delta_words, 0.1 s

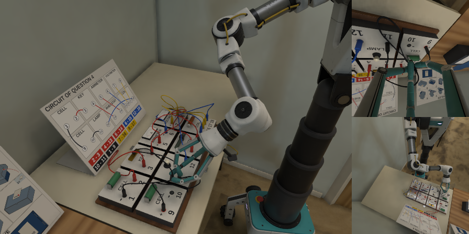R -9 586 492, -70 70 -10, -40 -50 -77, 16, tips 0 2 198, 17 10 198, 18 -10 178. Base. Camera 711, 0 60 80, 100 0 0

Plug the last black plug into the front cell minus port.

R left 1 down 31 near 3 tipleft 1 close 15t500507497i484492495m499499500 B500500500
